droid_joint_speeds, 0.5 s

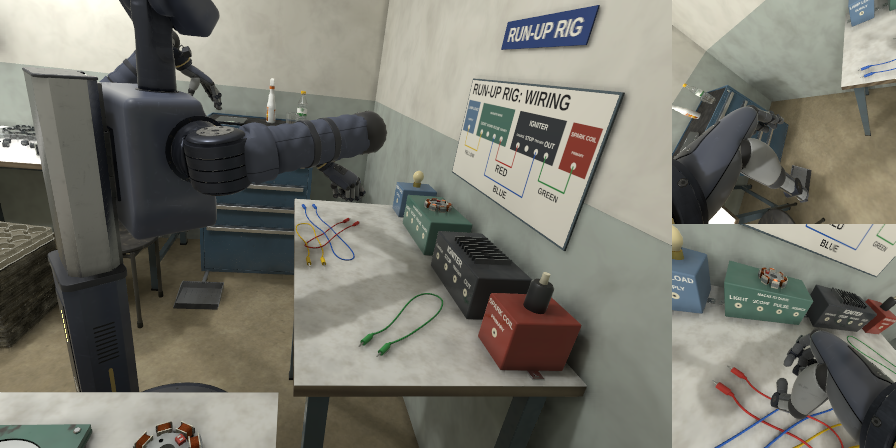R joints 99 9 -108 90 -117 99 -30, 592 -46 107, 29 6 -96, 43 -90 7, 10, tips 17 28 106, 18 63 107, 6 43 74, -10 41 66, -21 39 59. L joints -45 80 90 113 92 -98 13, 366 489 318, 0 0 -100, -100 0 0, 96, tips 15 12 123, 21 -106 124, 4 -106 125, -13 -107 122, -28 -104 102. Torso joints 671. Base. Camera -234 -835 494, 65 66 -38, 74 -67 11

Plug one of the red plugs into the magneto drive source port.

[-0.35, -0.37, 0.02, -0.60, -0.24, 0.02, 0.14, 0.88, 0.000, -0.001, 0.003, 0.000, 0.005, 0.002, 0.000, 0.002, 0.002, 0.000, 0.000, -0.001, 0.001, 0.000, 0.002, 0.00, 0.00, 0.00, 0.01, 0.00, 0.00, 0.00, 0.00, 0.000, 0.000, 0.000, 0.000, 0.000, 0.000, 0.000, 0.000, 0.000, 0.000, 0.000, 0.000, 0.000, 0.000, 0.000, 0.001, 0.000, 0.000, 0.000]
